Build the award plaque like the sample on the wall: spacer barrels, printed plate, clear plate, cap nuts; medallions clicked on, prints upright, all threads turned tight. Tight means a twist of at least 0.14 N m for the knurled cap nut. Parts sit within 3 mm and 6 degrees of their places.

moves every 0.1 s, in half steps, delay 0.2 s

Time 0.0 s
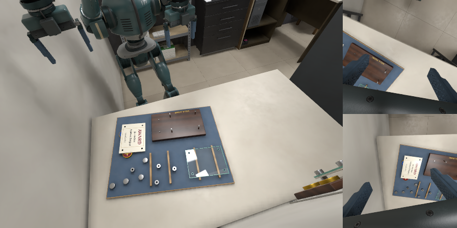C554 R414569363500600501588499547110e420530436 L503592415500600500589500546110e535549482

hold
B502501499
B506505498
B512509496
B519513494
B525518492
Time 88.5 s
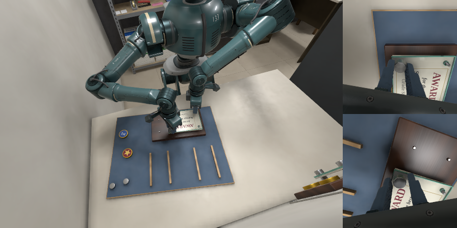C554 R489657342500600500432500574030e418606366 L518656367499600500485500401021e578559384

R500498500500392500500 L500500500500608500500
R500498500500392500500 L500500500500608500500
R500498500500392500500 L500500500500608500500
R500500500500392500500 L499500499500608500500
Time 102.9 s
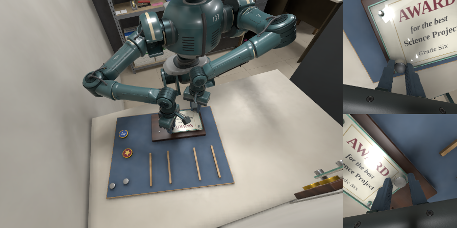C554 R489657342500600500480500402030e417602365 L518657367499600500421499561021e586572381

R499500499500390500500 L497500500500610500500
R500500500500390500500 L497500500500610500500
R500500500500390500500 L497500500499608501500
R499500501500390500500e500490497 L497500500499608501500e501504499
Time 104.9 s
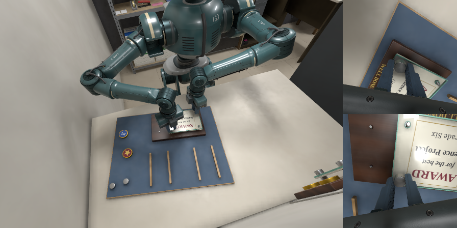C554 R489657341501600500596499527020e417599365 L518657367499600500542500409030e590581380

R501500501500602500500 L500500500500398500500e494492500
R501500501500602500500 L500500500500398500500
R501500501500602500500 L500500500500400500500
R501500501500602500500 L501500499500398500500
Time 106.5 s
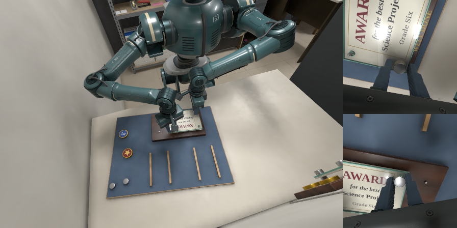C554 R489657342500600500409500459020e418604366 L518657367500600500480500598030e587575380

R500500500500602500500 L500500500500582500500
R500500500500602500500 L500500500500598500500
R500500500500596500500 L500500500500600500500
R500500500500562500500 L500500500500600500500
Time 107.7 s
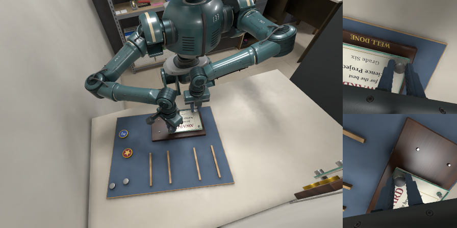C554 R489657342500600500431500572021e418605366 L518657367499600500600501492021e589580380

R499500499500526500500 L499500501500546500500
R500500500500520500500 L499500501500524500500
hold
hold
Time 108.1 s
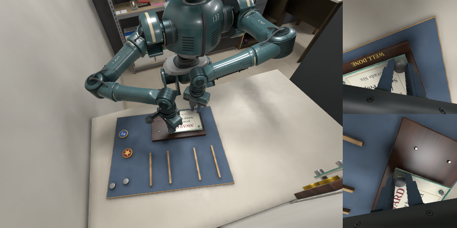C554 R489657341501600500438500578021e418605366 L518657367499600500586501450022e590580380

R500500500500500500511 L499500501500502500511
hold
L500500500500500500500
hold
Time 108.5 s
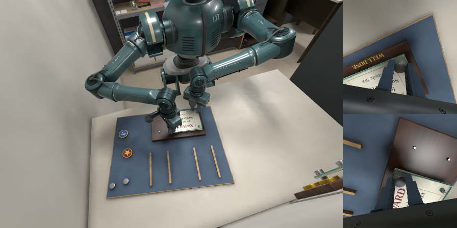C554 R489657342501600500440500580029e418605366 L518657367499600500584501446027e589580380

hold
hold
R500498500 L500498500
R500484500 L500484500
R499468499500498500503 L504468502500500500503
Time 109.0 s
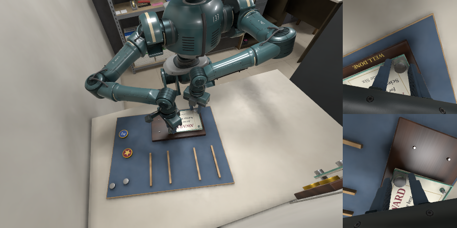C554 R489657342501600500441500580032e418605366 L518657367499600500584501447032e590580380

R490466490500488500500 L531466504500496500500
R481474480501476499500 L561472506500494500500
R475488474503468497500 L582482507500492500500e574478526
R471498472503464497500 L592492509500488500500e583480534
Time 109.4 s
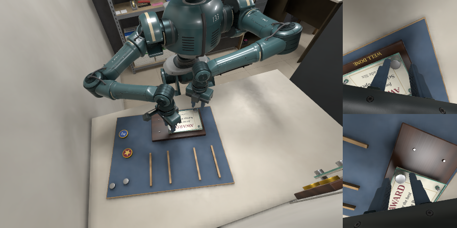C554 R487651340501600500435500576035e417603366 L523651368499600500586500448035e593577381

R470502471501464499500 L599496511501488499500
R472502471501464499500 L602496511501488499500
R472500471501464499500 L599494511500488500500
R471502472501464499500 L596494511500490500500
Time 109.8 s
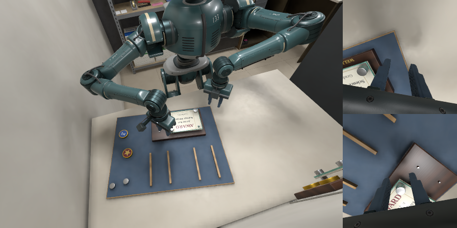C554 R480650333502600503415500553035e414602368 L546649370499600499590501456035e616573391

R471502472503462500500 L596496511501490499500
R470502471504462499500 L592496509501490499500e564496564
R470502471504464499500 L576496507500490500500e547496555
R471504472503464500500 L551498507500494500500
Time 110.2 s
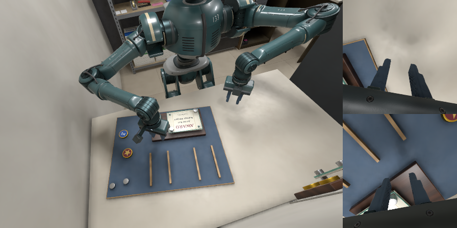C554 R473650327502600506404500527035e413601369 L568647372499600500593501464035e633573405

R470506471503464500500 L527500502
R471506470503464500500
R470504471503462500500
R470504471503462500500
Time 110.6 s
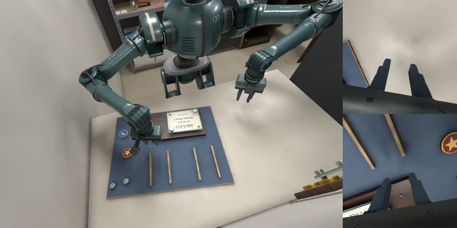C554 R467652320500600509400500500035e413601369 L575647372499600499594501466035e638573410

R470506471501464501500
R470506471501464501500 L500500500
R470504471503464500500
R470504471503464500500
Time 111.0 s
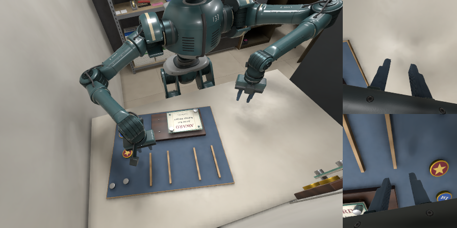C554 R460653314497599511404500472035e415601367 L575647372499600500594501466035e637573410

R470504471501462501500
R470504471503462503500
R470506471503464503500
R468506470501464501500
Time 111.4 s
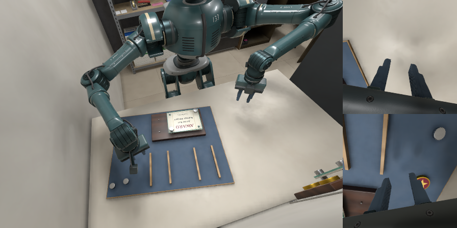C554 R454653308494599511414501449035e416600366 L575647372499600499594501466035e637573410

R468504470501462501500
R468504470503462503500
R470506468501464504500
R471506470500464503500
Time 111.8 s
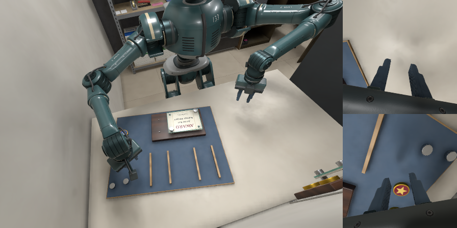C554 R447655302489599511432501427035e419600364 L575647372499600499594501466035e637573410

R468504470500464503500
R470504471500464503500
R470504468501462504500
R470504468501462504500
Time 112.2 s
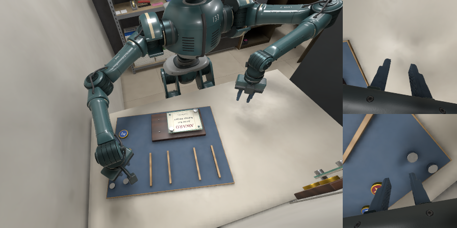C554 R439656294484598508457500410035e422599361 L575647372499600499594501466035e637573410

R470504468500464503500
R470504471500464503500
R472504474500466503500
R475504474500470503500
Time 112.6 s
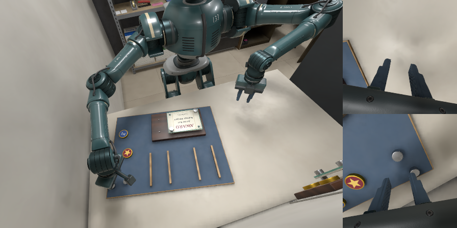C554 R432657287480598503485500401035e425599359 L575647372499600500594501466035e637573410

R479504475500474503500
R482502481500478503500
R489500488
hold
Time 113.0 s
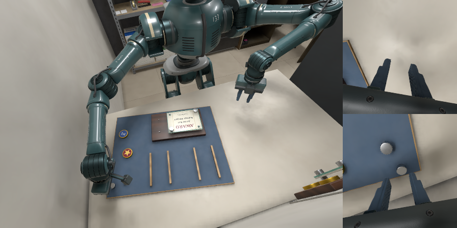C554 R427658283478597499505500400035e428599357 L575647372499600500594501466035e637573410

hold
R500500500500500500500
hold
R501504501
R501520501
R500536500
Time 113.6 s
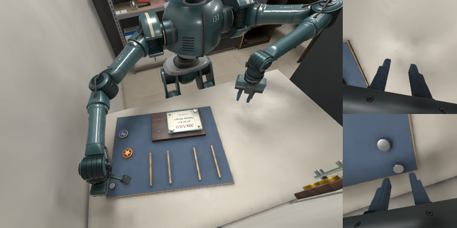C554 R427658282478597499506500400035e428599357 L575647372499600500594501466035e637573410

R500542500
R500540500
R500526500
R500514500
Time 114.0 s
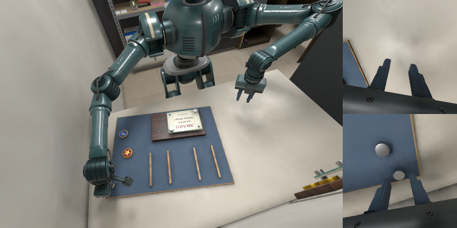C554 R427664282478597499506500400035e430601357 L575647372499600500594501466035e637573410

R500506500499500499500
hold
L500500500
R500502500500500500465
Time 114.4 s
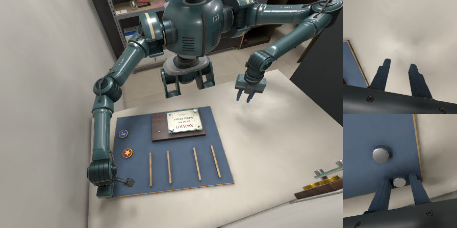C554 R427668282478598499506500400035e430603357 L575647372499600499594501466035e637573410

hold
hold
hold
hold
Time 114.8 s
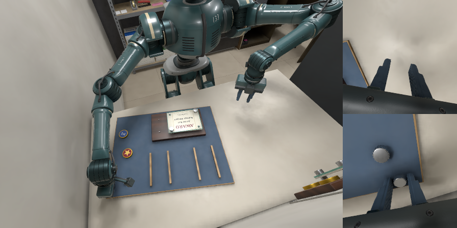C554 R427668282478598498506500400021e430603357 L575647372499600499594501466035e638573410

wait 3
R500498500
R500478500
R504456502
R522452515
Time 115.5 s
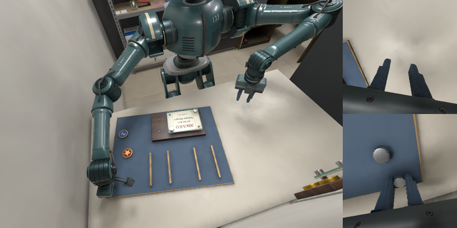C554 R427668282478598498506500400020e430603357 L575647372499600500594501466035e638573410

R543462531
R565474545
R578484553
R582490557
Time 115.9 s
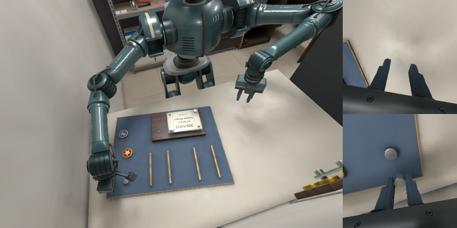C554 R432659286478598498506499400020e425599359 L575647372499600500594501466035e638573410

R584492558
R586492558e501498499
R586492558e507494493
R584492556e511498492
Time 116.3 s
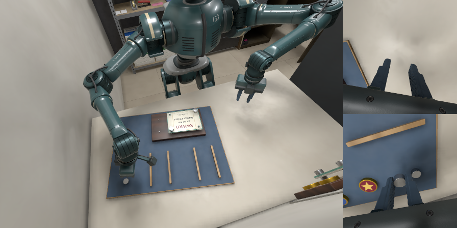C554 R449656297478597498506499400020e421599362 L575647372499600500594501466035e638573410

R584492556e517504489
R584492556e523506486
R582492557e529508484
R582492557e539510480
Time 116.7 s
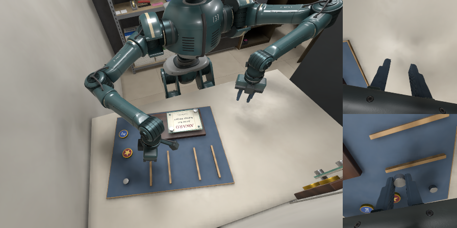C554 R471654312478598498506499400020e425599359 L575647372499600500594501466035e637573410

R585490557e543510478
R584490556e546492476
R581492556e552478473
R582494557e557472473
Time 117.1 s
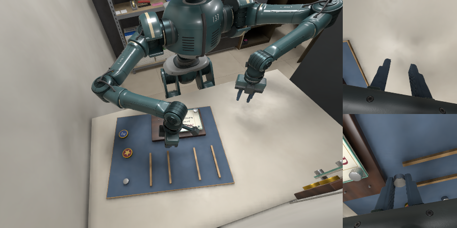C554 R489652324478598498506500400020e434600354 L575647372499600500594501466035e637573410

R582494557e561468474
R584496556e570480477
R578498553e571484482
R564498544e560480487
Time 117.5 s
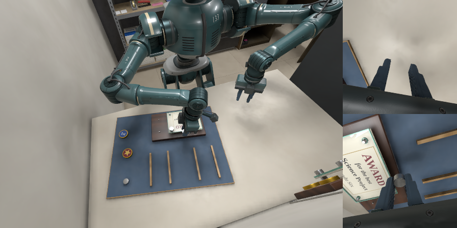C554 R508650336478597498506500400020e448595348 L575647372499600500594501466035e637573410

R546498531e545486493
R521498513
R504500504
hold
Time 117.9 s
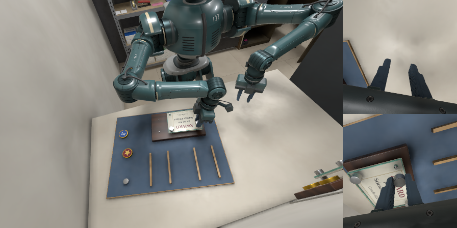C554 R520650345478597498506500400020e458592346 L575647372499600500594501466035e637573410

R500500500
R501502499
R500510500
R500516500
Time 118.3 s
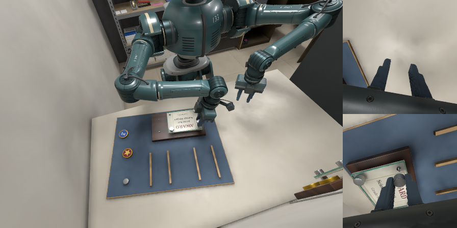C554 R520650345478598499506500400020e458592346 L575647372499600500594501466035e638573410

R500518500
R500518500
R499514499
R500510500
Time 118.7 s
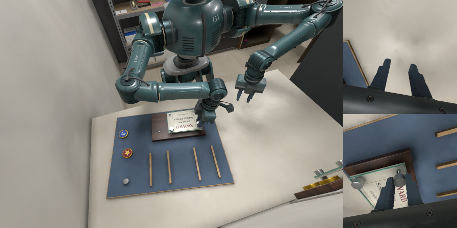C554 R520653345478598499506500400020e458594346 L575647372499600500594501466035e638573410

R500508500
R500508500
R500508500
R500508500
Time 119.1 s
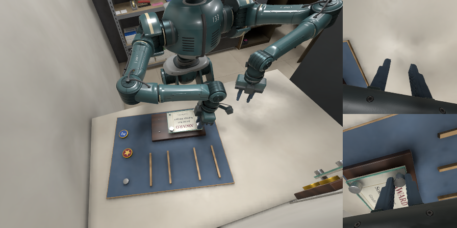C554 R520655345478598499506500400020e458594347 L575647372499600500594501466035e638573410

hold
hold
R500502500500500500512
hold
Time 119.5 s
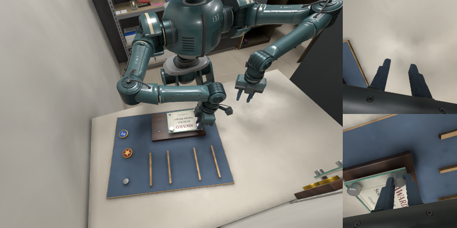C554 R520657345478598499506500400020e458595347 L575647372499600499594501466035e638573410

hold
hold
L490500496500496500500
L473502487500490500500
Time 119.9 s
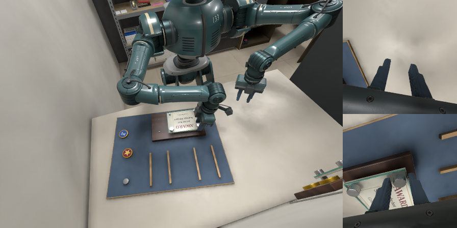C554 R520657345478598499506500400032e458595347 L575647372499600500594501466035e638573410

R500490500 L454504475500484500500
R500472500 L436504465500478500500
R486466488501494499503 L422504459500474500500
R461472471501482499500 L417506457500472500500e426496438
